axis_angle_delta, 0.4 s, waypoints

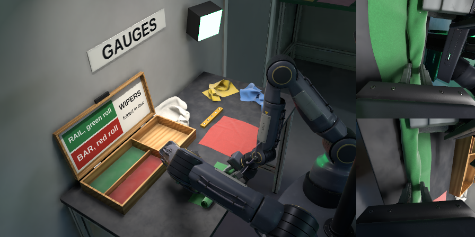R 418 -59 29, 61 5 -79, 79 8 61, 22. L 423 69 28, -78 -6 -62, -61 -7 79, 21. Base. Camera -66 760 1068, 53 -59 -62, -78 -63 -7

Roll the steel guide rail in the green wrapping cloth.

right position: 0.1 0.0 0.0; rotation: 0.57 -0.36 -0.74 0.5; gripper: 1.6
left position: -0.1 0.0 0.0; rotation: -0.99 -0.10 -0.03 0.7; gripper: 3.6
